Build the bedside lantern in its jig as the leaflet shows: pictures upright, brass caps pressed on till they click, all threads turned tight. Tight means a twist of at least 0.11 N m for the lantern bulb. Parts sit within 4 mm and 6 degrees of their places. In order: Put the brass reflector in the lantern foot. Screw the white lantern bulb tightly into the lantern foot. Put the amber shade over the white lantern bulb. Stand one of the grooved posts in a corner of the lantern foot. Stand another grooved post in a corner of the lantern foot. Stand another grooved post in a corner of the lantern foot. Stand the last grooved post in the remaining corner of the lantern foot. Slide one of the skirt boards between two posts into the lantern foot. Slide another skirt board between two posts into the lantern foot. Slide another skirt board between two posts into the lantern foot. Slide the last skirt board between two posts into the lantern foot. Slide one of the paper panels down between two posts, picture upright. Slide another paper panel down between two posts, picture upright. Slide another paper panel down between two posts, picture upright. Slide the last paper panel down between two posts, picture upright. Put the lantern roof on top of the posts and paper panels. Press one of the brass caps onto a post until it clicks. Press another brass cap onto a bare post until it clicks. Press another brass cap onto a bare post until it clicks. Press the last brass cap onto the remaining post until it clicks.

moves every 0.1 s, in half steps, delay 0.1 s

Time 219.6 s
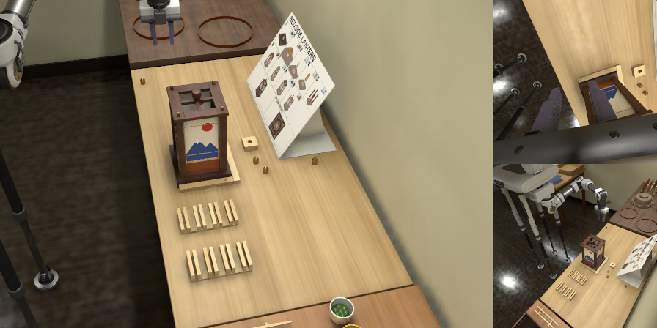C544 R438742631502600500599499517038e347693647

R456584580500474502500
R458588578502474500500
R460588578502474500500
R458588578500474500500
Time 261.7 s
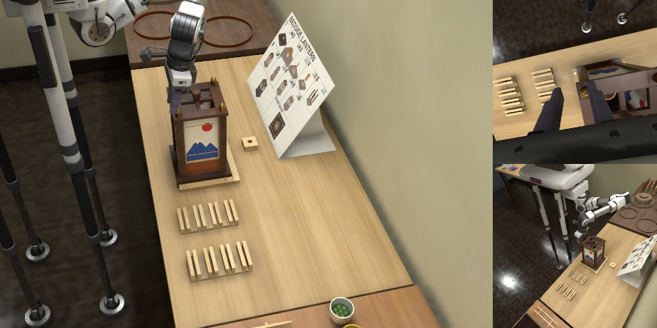C544 R451738550480598495476500597034e476683640

R450464416e525500398
R462472436e518512418
R478484462e512514452
R492494484e504504482
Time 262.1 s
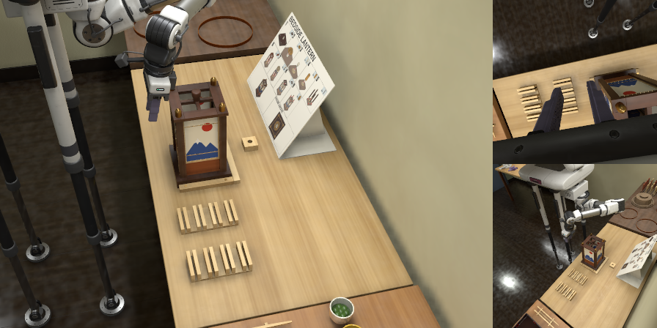C544 R442731533480598495476500597034e479684622

hold
hold
hold
hold
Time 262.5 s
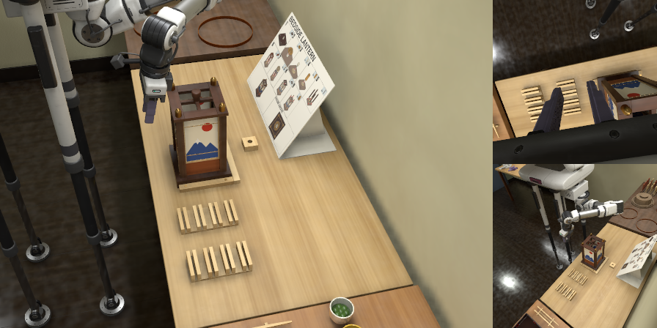C544 R441731532480598495476500597034e480684621

hold
hold
hold
hold
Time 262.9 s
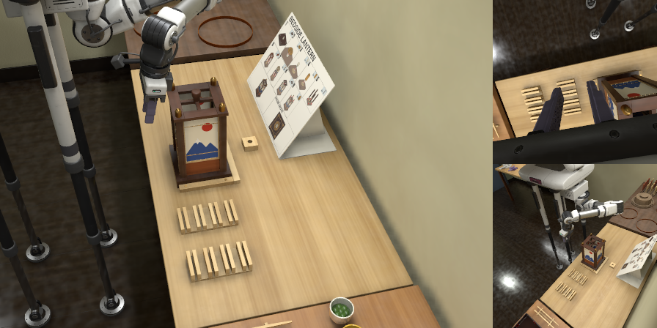C544 R441731532480598495476500597034e480684621

hold
hold
hold
hold
